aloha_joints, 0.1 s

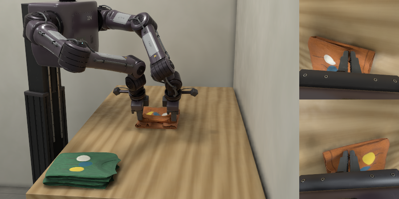R joints 75 28 -100 102 -53 1 139, 377 39 837, -15 45 -88, -32 82 47, 4. L joints 90 -17 -140 46 -82 30 -13, 518 85 837, -15 44 -89, 29 -84 -46, 5. Torso joints 735. Base. Camera 1172 -1456 1393, -43 86 -27, 90 44 -1
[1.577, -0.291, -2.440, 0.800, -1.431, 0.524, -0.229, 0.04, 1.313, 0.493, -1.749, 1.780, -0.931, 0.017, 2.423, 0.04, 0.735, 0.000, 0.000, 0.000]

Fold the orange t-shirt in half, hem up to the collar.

[1.573, -0.296, -2.444, 0.791, -1.432, 0.527, -0.232, 0.06, 1.313, 0.493, -1.749, 1.777, -0.934, 0.020, 2.423, 0.00, 0.735, 0.000, 0.000, -0.001]
